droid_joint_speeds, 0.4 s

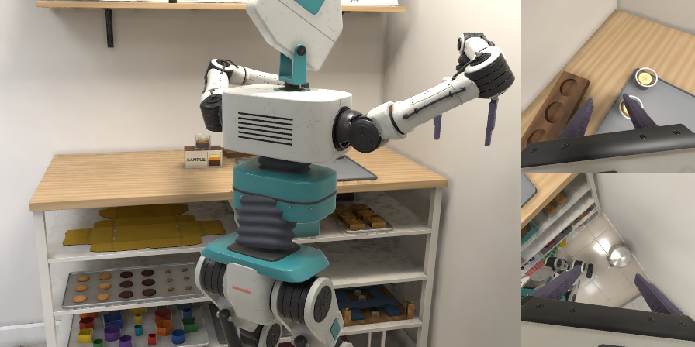R joints 2 120 19 108 125 -98 25, 340 -399 234, 0 0 -100, 0 -100 0, 128. L joints 112 38 -123 72 -83 49 30, 699 296 92, 53 -3 -85, -6 -100 0, 71. Torso joints 315. Base. Camera -1274 -777 560, 81 53 -27, 55 -84 1

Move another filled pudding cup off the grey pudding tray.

[0.00, 0.00, 0.00, 0.00, 0.00, 0.00, 0.00, 0.00, -0.14, -0.64, -0.02, -0.35, -0.26, -0.03, 0.76, 0.45, 0.000, 0.000, 0.000, 0.000]
